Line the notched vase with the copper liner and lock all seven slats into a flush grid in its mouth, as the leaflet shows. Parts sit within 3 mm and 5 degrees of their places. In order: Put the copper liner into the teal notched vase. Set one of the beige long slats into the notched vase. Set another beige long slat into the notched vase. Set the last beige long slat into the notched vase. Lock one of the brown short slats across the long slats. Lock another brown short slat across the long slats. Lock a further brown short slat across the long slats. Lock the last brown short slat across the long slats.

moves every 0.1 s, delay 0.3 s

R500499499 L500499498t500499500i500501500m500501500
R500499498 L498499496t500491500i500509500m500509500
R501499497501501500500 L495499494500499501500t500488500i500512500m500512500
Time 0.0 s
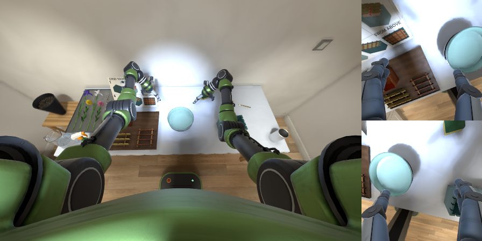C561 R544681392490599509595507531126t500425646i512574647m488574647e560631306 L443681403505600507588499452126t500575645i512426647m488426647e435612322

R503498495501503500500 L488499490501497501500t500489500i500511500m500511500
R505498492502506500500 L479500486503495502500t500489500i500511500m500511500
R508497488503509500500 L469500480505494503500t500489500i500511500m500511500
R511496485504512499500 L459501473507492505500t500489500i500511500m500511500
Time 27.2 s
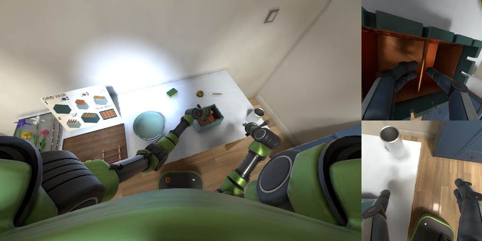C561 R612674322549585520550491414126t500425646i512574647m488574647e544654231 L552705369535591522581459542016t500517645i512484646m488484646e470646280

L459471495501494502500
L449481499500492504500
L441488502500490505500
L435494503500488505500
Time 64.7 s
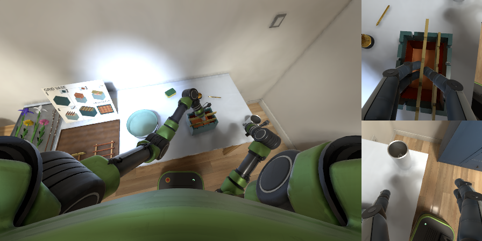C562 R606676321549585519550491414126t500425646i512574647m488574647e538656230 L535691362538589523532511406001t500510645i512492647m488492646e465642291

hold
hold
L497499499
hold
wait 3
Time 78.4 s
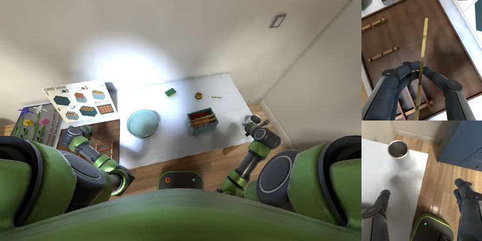C562 R606676321549585519550491414126t500425646i512574647m488574647e539656231 L337699325456590507532508595001t500509645i512490646m488491646e425656255

L561480529500521499500
L561480527501520499500
L561480526501520499500
L562482525500521499500
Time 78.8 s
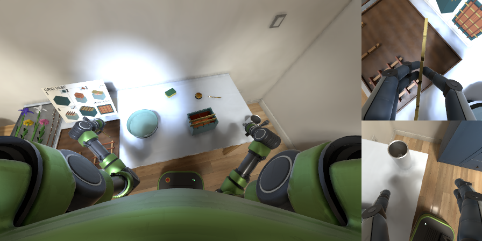C562 R606676321549585519550491414126t500425646i512574647m488574647e539656231 L357692336459589517554509584001t500509645i512490646m488491646e431657253

L563485525500522499500
L565489524500522499500
L567493523500522499500
L567495521500522499500
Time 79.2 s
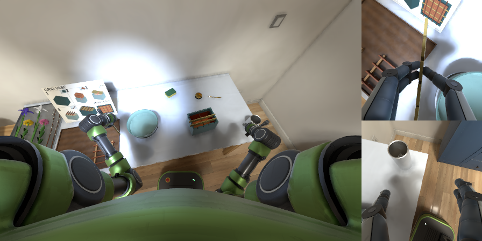C562 R606676321549585519550491414126t500425646i512574647m488574647e538656231 L378686345464590527572508569001t500509645i512490646m488491646e435658252

L567498520500522499500
L567499519501523499500
L568499518501523499500
L568499516501523499500
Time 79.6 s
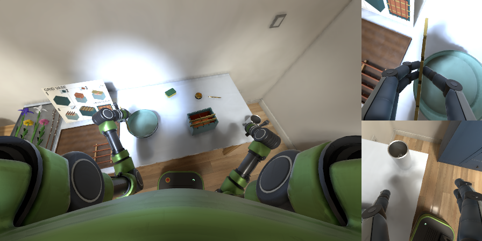C562 R606676321549585519550491414126t500425646i512574647m488574647e538656231 L400684354472590534587508548001t500509645i512490646m488491646e436658252

L569500515500523499500
L569500514500523499500
L569499513500524499500t500488495m500510496
L568499512500524499500
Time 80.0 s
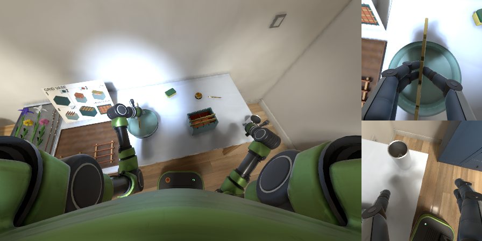C562 R606676321549585519550491414126t500425646i512574647m488574647e538656231 L423684360483590541597508524001t500509645i512490646m488491646e437658253

L568500511500524499500
L568500509500524499500
L568501508500525499500
L567502507500525499500
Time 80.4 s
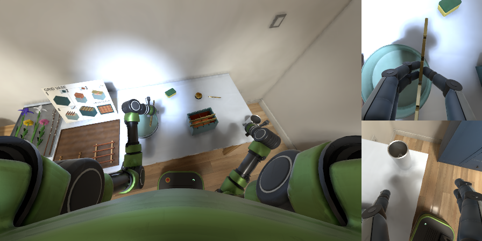C562 R606676321549585519550491414126t500425646i512574647m488574647e538656231 L447684365494590544600508497001t500509645i512490646m488491646e438657258

L566502506500525499500
L565503504500525499500
L563503504500525499500
L561502503500524499500
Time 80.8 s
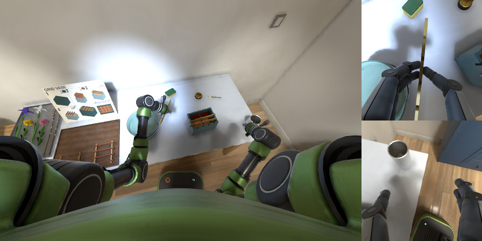C562 R606676321549585519550491414126t500425646i512574647m488574647e538656231 L470684368507590543595507469001t500509645i512490646m488491646e441656265

L559502502500524499500
L558502501500524500500
L557502501500525500500
L555501501500524499500
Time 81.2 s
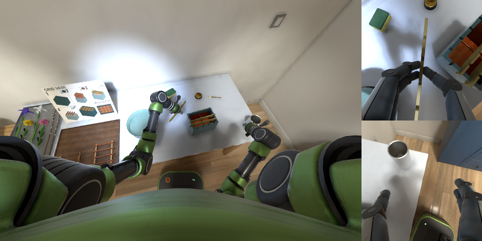C562 R606676321549585519550491414126t500425646i512574647m488574647e538656231 L491686370519590539582507444001t500509645i512490646m488491646e446653274

L553501500500524499500
L549501500500523499500
L545502500500522500500
L539503500500520500500
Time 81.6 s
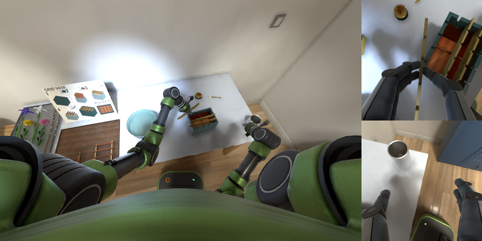C562 R606676321549585519550491414126t500425646i512574647m488574647e538656231 L510687370529590532563507423001t500509645i512490646m488491646e453649284

L534504499500517500500
L526505499500513499500
L518506499500510499500
L510506499
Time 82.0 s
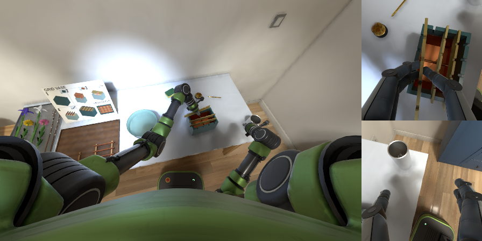C562 R606676321549585519550491414126t500425646i512574647m488574647e538656230 L526688370536590524542507410001t500509645i512490646m488491646e461642293

L504505499
hold
hold
hold
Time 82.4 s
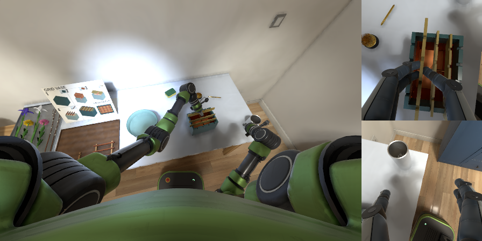C562 R606676321549585519550491414126t500425646i512574647m488574647e538656230 L532690370540590520532507406001t500509645i512490646m488491646e465637298

hold
hold
hold
L498499499
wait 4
L499499499502500501500
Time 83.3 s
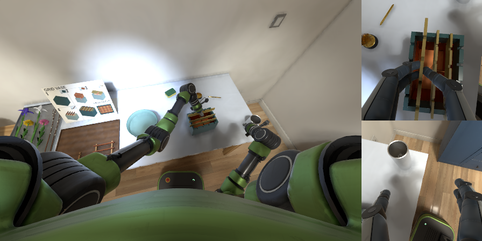C562 R606676321549585519550491414126t500425646i512574647m488574647e538656230 L532691370540590520532507405001t500509645i512490646m488491646e466637298

L499500499503499501500
L499501499504499501500
L499502499504499501500
L499504499
L499504500
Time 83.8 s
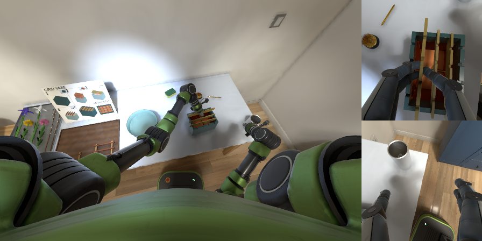C561 R612672322549585519549491414126t500425646i512574647m488574647e543653232 L538687372539590522532509406001t500509645i512490646m488491646e471634300

L499505500
L499505499
L499505499
L499505499
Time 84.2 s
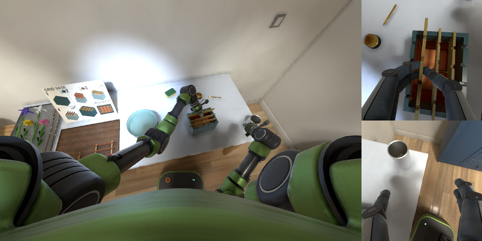C562 R606676321549585519550491414126t500425646i512574647m488574647e538656231 L532692370538589524533512406001t500509645i512490646m488491646e465639296

L499505499t500489495m500511495
L499505499
L499505499
L499505499
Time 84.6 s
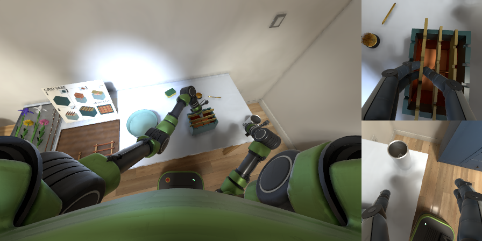C562 R606676321549585519550491414126t500425646i512574647m488574647e538656230 L532694370538589524533512406001t500509645i512491646m488491646e465638296

L499505499
L499505499
L499505499
L499505499
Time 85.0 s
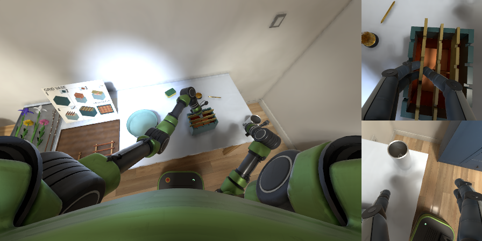C562 R606676321549585519550491414126t500425646i512574647m488574647e538656230 L532696370538589524533512406001t500509645i512491646m488491646e465638296

L499505499
L499504499
L499504499
hold
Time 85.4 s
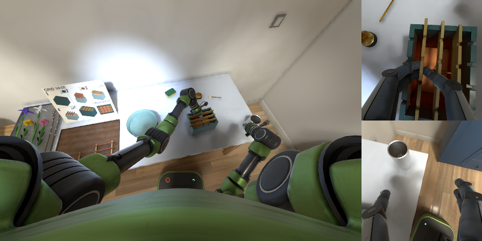C562 R606676321549585519550491414126t500425646i512574647m488574647e538656230 L532698370538589524533512406001t500509645i512491646m488491646e465638297

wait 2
L499504499
L499505499t500491497i500508497m500507497
Lt500497499i500503499m500502499
L499504499t500501500i500499500m500499500
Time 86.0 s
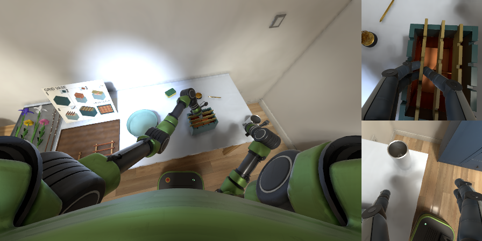C562 R606676321549585519550491414126t500425646i512574647m488574647e538656231 L532699371538589525533512406001t500509645i512491646m488492646e466638297

L499503499t500502500i500498500m500497500
L499502499t500500499i500500499m500499500
L498499498t500502500i500499500m500497500
L497494498500499500500t500508500i500494500m500492501
L493489498500496500500t500509500m500489501
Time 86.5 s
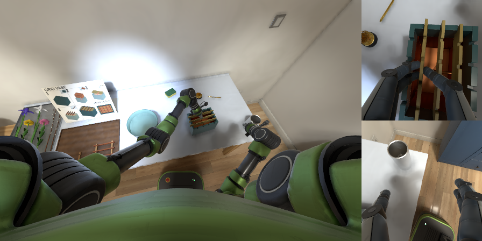C562 R606676322549585519550491414126t500425646i512574647m488574647e538656231 L532699371538589525533512406002t500510645i512489647m488492645e466638297

L488484497499493500500t500509500i500496500m500489501
L481484497499488500500t500504500m500491501
L474487496499484500500t500500501m500498500
L467491495500480501500m500503500
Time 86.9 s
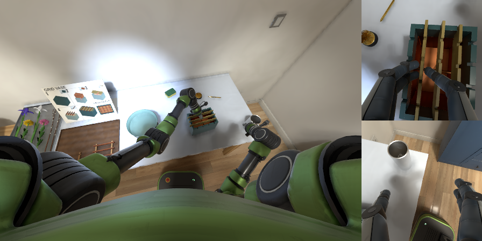C562 R606676321549585519550491414126t500425646i512574647m488574647e538656231 L531697370537589525534512407013t500516645i512485646m488487646e465639296

L463494494500478501500t500498500
L459496493499476501500
L458496493499476500500
L456496493499476500500
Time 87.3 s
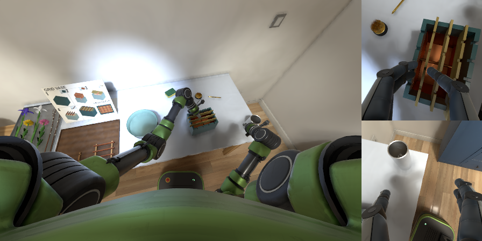C562 R606676321549585519550491414126t500425646i512574647m488574647e538656231 L524693370532590530549511414020t500519646i512484646m488480646e460644290

L455496492500476500500
L454497491499475501500
L453497490499475500500
L451496490499475500500
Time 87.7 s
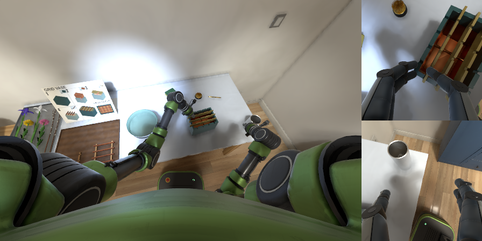C562 R606676321549585519550491414126t500425646i512574647m488574647e538656231 L510692368522590537571511430017t500518645i512484646m488483646e453650280

L450496489499476500500
L450496488499476501500
L450496487499476501500
L449496486499476501500
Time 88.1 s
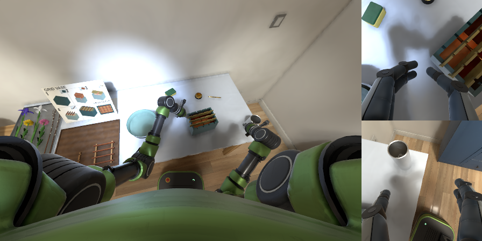C562 R606676321549585519550491414126t500425646i512574647m488574647e538656231 L494691365511591540588510453017t500518645i512484646m488483646e447654270

L447496484500476500500
L446496483500475500500
L445496482499475500500
L445496481499476500500
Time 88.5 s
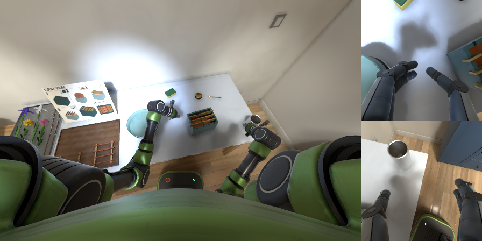C562 R606676321549585519550491414126t500425646i512574647m488574647e538656231 L477689361499591541597510479017t500518645i512484646m488483646e442657260

L446497480499476500500
L445498478499476500500
L445499477499476500500
L444499475499476500500
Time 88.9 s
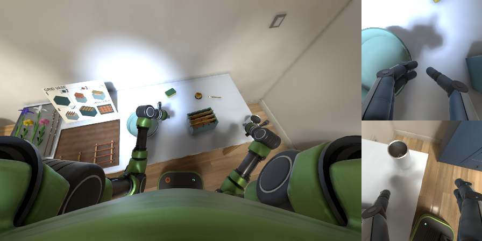C562 R606676321549585519550491414126t500425646i512574647m488574647e538656231 L458688356489592538599509507017t500518645i512484646m488483646e440658250

L444500474499475501500
L443500473499475500500
L444500472500475500500
L444499470500476500500
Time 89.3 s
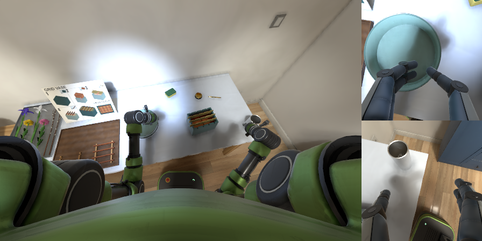C562 R606676321549585519550491414126t500425646i512574647m488574647e538656231 L439688348480592532594509534017t500518645i512484646m488483646e440658241

L444499469499476500500
L444500468499476500500
L444502468499475500500
L444506467499475500500
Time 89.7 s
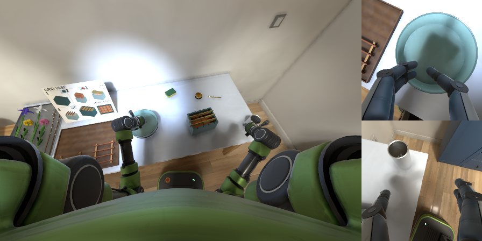C562 R606676321549585519550491414126t500425646i512574647m488574647e538656231 L420688339472593525580508559017t500518645i512484646m488483646e442657234

L444509466499475500500
L445514464500476500500
L447519463500476500500
L449522460500476500500
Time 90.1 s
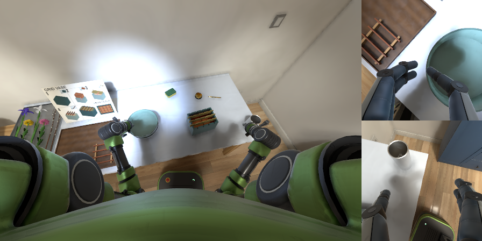C562 R606676322549585519550491414126t500425646i512574647m488574647e538656231 L401689328468593515561508579017t500518645i512484646m488483646e447657232

L450524459499476500500
L452524457499475500500
L453524457499475500500
L454524456500475500500
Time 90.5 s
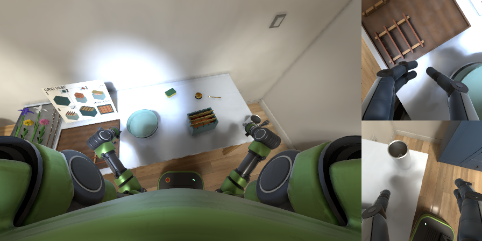C562 R606676322549585519550491414126t500425646i512574647m488574647e538656231 L383694316466594506537507593017t500518645i512484646m488483646e451656232

L455525456500476500500
L458525458500477500500
L462525462500479500500
L470524470500483500500
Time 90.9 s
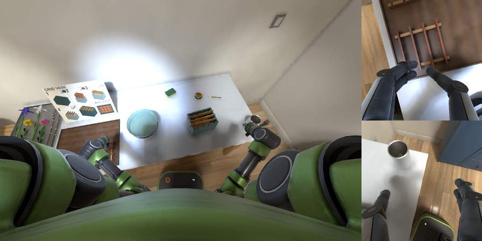C562 R606676322549585519550491414126t500425646i512574647m488574647e538656231 L368702302467594496509508599017t500518645i512484646m488483646e453656235

L478523478500488500500
L488519487
L494513494499497501500
L498507498
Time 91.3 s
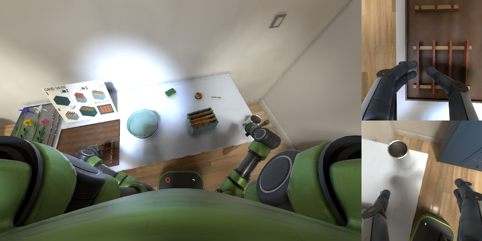C562 R606676322549585519550491414126t500425646i512574647m488574647e538656231 L355711288470595488484507598017t500518645i512484646m488483646e452657240

hold
hold
hold
hold
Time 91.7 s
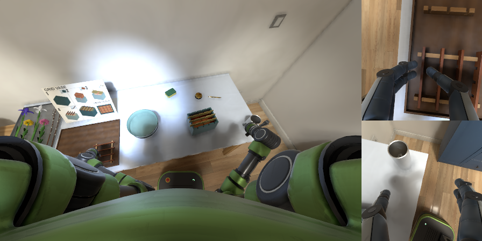C562 R606676322549585519550491414126t500425646i512574647m488574647e539656231 L352716285470594486478508597017t500518645i512484646m488483646e451657241

hold
hold
L501500500
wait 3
L501503499
L501507499
L501512499
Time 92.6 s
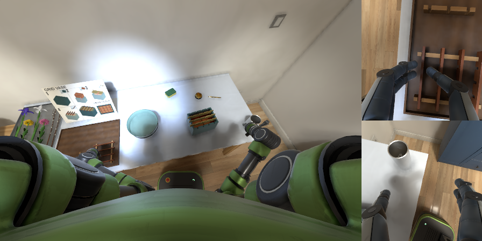C562 R606676322549585519550491414126t500425646i512574647m488574647e538656231 L352716285470594486478508597017t500518645i512484646m488483646e451657241

L500516499m500499500
L500514499t500497499i500502499m500502499
L500511499t500499500i500501500m500502500
Lt500497499i500502499
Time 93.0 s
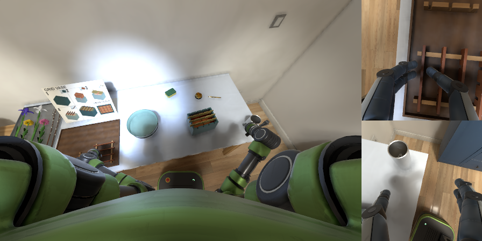C562 R606676322549585519550491414126t500425646i512574647m488574647e538656231 L352719285470594486478508597017t500518645i512484646m488483646e451657241

Lt500494498i500505499m500504499
Lt500501501i500500501m500500501
Lt500499501i500502501m500503501
Lt500498502i500503501m500503501
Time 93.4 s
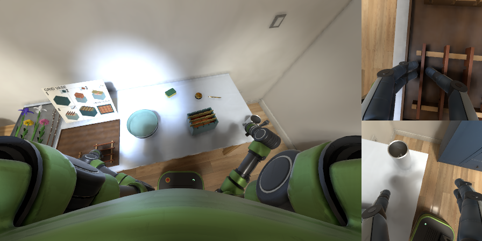C562 R606676322549585519550491414126t500425646i512574647m488574647e538656231 L352723285470594486478508597013t500515645i512485646m488485646e450657241

Lt500496500i500505500m500505500
Lt500495500i500505500m500506500
Lt500494500i500505500m500506500
Lt500499500i500501500m500506500
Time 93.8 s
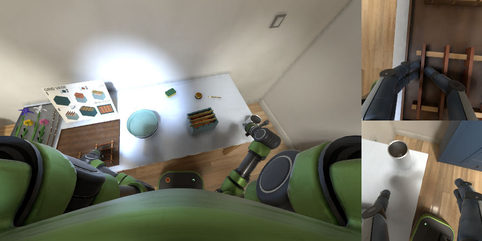C562 R606676322549585519550491414126t500425646i512574647m488574647e538656231 L352723285470594486478508597007t500513646i512488647m488488647e450657241

Lt500495498i500504498m500504498
Lt500490495i500508496m500507496
Lt500486493i500511495m500509495
hold
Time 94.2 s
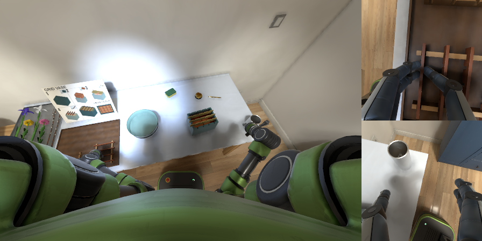C562 R606676322549585519550491414126t500425646i512574647m488574647e538656231 L352722285470594486478508597003t500511647i512490647m488491648e450657241

Lt500487494m500510496
hold
hold
L501496500
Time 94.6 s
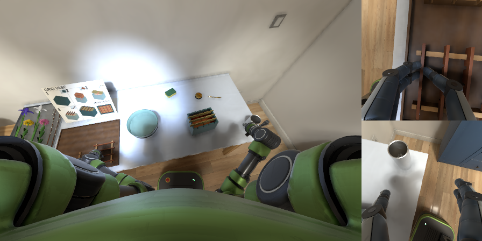C562 R606676321549585519550491414126t500425646i512574647m488574647e538656231 L352723285470594486478508597001t500509645i512491647m488492647e450657241

L502491501
L506483504500502500500
L512477509500503500500
L520470518500506500500
L528467525500508500500
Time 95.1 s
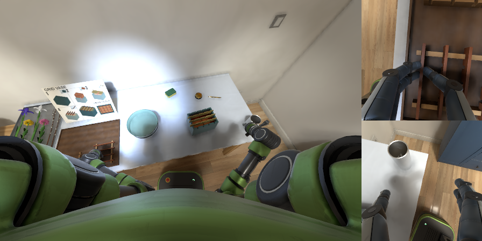C562 R606676322549585519550491414126t500425646i512574647m488574647e539656231 L352721285470594486478508597001t500509645i512491647m488492647e451657241

L534465533500510500500
L539465538500511500500
L541465541501512500500
L542466542501512500500
